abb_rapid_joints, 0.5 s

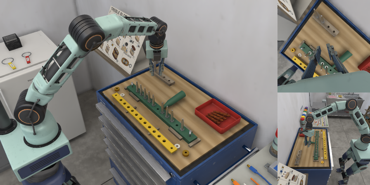R joints 29 40 38 81 -13 58 -48, 631 11 140, 14 21 -97, 82 -58 0, 27. Torso joints 439. Base. Camera -55 -866 905, 43 65 -63, 81 -58 -6
MoveAbsJ [28.8,39.6,37.8,80.9,-13.2,57.8,-48.1], vmax, fine, tool0;
g_MoveTo 26.8;
Set_torso [438.9];
Set_base [0.0,0.0,0.0];

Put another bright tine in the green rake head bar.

MoveAbsJ [11.3,51.3,31.5,58.3,-16.2,63.5,-32.6], vmax, fine, tool0;
Set_base [0.0,0.2,0.0];
